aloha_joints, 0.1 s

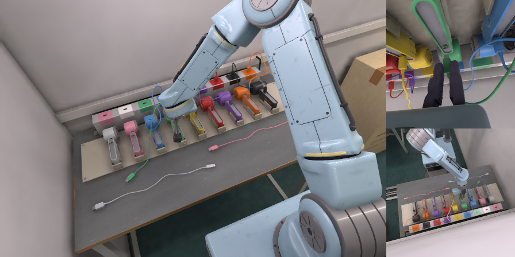R joints 10 47 42 117 -123 45 104, 590 166 94, 57 1 -82, -2 100 1, 11. Torso joints 527. Base. Camera 18 260 640, 65 -19 -73, -36 -93 -8
[0.167, 0.817, 0.736, 2.047, -2.151, 0.781, 1.817, 0.15, 0.527, 0.000, 0.000, 0.000]

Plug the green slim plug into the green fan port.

[0.166, 0.823, 0.734, 2.044, -2.157, 0.782, 1.819, 0.00, 0.527, 0.000, 0.000, 0.000]
